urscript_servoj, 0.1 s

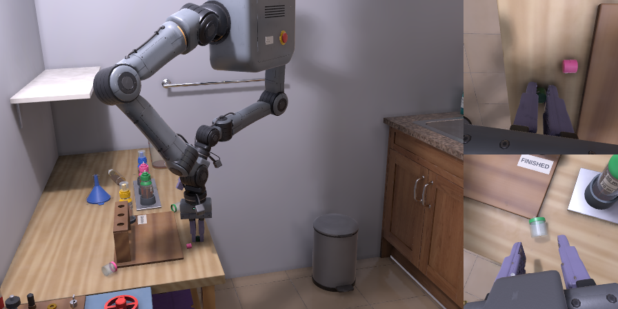R joints 3 10 -76 94 -6 -50 9, 182 183 74, 15 54 -83, 96 -27 0, 46. L joints 18 72 -122 112 16 -38 35, -11 365 15, 0 0 -100, 82 58 0, 14. Torso joints 656. Base. Camera -843 1400 717, 53 -79 -31, -84 -55 -3
servoj([0.0587, 0.1788, -1.3275, 1.6390, -0.1033, -0.8790, 0.1614]) # right
rq_move(130) # right
servoj([0.3171, 1.2480, -2.1293, 1.9478, 0.2767, -0.6708, 0.6113]) # left
rq_move(218) # left
set_torso([0.656])
set_base([0.000, 0.000, 0.0000])

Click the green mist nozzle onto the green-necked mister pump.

rq_move(255) # left
